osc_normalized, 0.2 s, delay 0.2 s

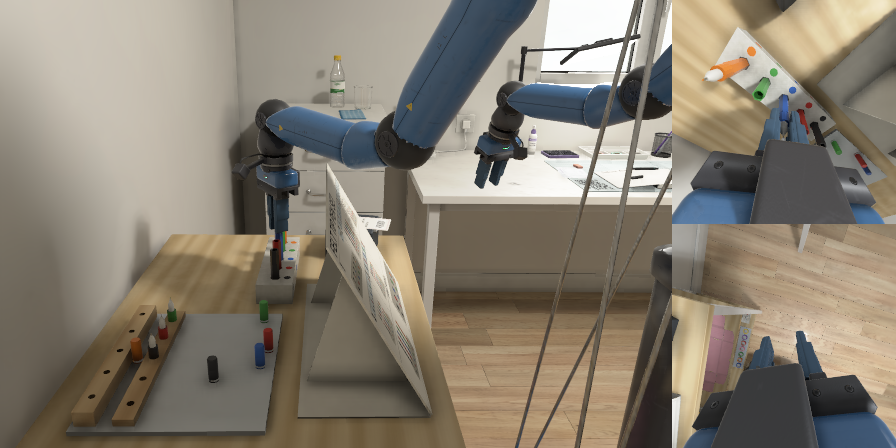R 657 81 952, 30 9 -95, 43 -90 5, 34. L 423 577 921, -1 0 -100, -84 -54 1, 15. Base. Camera -696 461 1345, 94 0 -35, 0 -100 1

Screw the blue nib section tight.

[0.000, 0.000, 0.000, 0.000, 0.000, 0.000, 0.27, 0.000, 0.000, 0.000, -0.009, -0.007, -0.671, 0.86, 0.000, 0.000, 0.000]
